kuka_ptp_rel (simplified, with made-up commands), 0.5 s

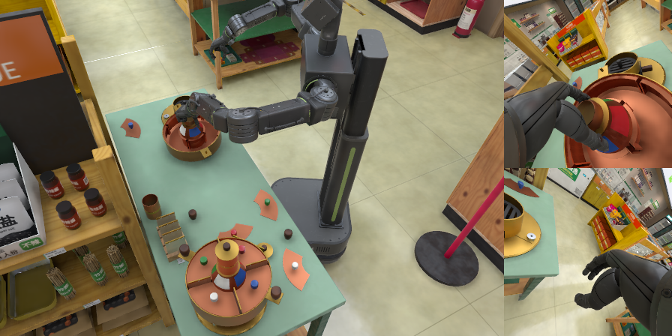R joints 113 77 -118 115 60 -60 59, 511 -361 173, 0 -1 -100, 98 -20 0, 34, tips 12 16 104, 20 62 105, 5 63 106, -8 34 56, -18 32 50. L joints 100 39 -113 98 72 -35 47, 578 81 138, -2 -15 -99, -89 46 -5, 74, tips 13 5 105, 20 -80 107, 5 -83 105, -8 -34 56, -18 -33 50. Torso joints 664. Base. Camera 246 1269 1170, 4 -68 -74, -100 -7 1

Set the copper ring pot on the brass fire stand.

L: PTP_REL {A1 -0.02, A2 0.00, A3 0.03, A4 -0.02, A5 0.04, A6 -0.02, A7 -0.05}
L: GRIP(61.5)
L: SET_thumb({thumb_x 0.1, thumb_y -7.5, thumb_z 0.1})
L: SET_index({index_x -0.1, index_y 1.7, index_z 0.1})
L: SET_middle({middle_x -0.2, middle_y 10.7, middle_z 0.2})
